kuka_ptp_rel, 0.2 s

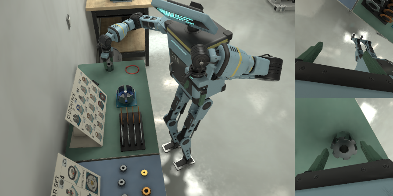R joints 65 71 -65 94 79 -83 67, 422 -474 56, 0 0 -100, -71 -71 0, 86. L joints 20 125 17 110 133 -102 27, 276 408 446, 0 0 -100, 0 -100 0, 110. Torso joints 511. Base. Camera 785 1026 1217, -29 -64 -71, -90 43 -1

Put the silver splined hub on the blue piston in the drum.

R: PTP_REL {A1 -0.39, A2 -0.21, A3 -0.11, A4 -0.41, A5 -0.14, A6 0.41, A7 -0.22}
R: GRIP(55.5)
